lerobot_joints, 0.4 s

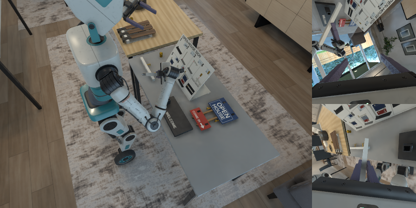R joints 25 33 -16 122 -98 97 70, 379 -90 227, 1 69 -73, -31 -69 -65, 19. L joints 32 55 1 137 -85 58 -13, 414 114 501, 51 -84 -19, 85 47 23, 128. Torso joints 384. Base. Camera -29 -874 1190, 25 50 -83, 89 -45 0
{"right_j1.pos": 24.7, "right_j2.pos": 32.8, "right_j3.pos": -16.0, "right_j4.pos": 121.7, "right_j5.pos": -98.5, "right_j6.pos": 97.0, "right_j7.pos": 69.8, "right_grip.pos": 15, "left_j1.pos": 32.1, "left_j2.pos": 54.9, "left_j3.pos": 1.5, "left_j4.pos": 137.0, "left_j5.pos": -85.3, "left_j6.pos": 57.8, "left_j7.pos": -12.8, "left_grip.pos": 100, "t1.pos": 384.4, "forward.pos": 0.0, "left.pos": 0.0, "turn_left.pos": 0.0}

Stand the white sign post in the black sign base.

{"right_j1.pos": 26.3, "right_j2.pos": 38.2, "right_j3.pos": -13.9, "right_j4.pos": 120.8, "right_j5.pos": -92.5, "right_j6.pos": 96.3, "right_j7.pos": 86.6, "right_grip.pos": 0, "left_j1.pos": 32.2, "left_j2.pos": 54.9, "left_j3.pos": 1.5, "left_j4.pos": 137.0, "left_j5.pos": -85.2, "left_j6.pos": 57.8, "left_j7.pos": -12.7, "left_grip.pos": 100, "t1.pos": 384.1, "forward.pos": 0.0, "left.pos": 0.0, "turn_left.pos": 0.0}
